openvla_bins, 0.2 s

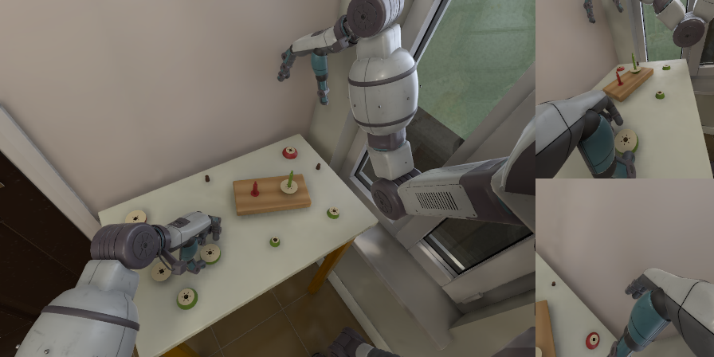R 95 -247 755, -6 60 79, -72 -58 38, 119, tips 21 -14 152, 30 130 154, 6 130 155. L -150 184 722, 20 66 72, -34 74 -59, 36, tips 22 -19 142, 23 -97 143, 9 -54 93. Camera 723, 6 -60 -79

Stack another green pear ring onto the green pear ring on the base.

128 128 128 128 128 128 255 128 128 128 128 128 128 128 128 128 128 132 134 128 128 128 79 128 128 128 128 128 128 128 128 128
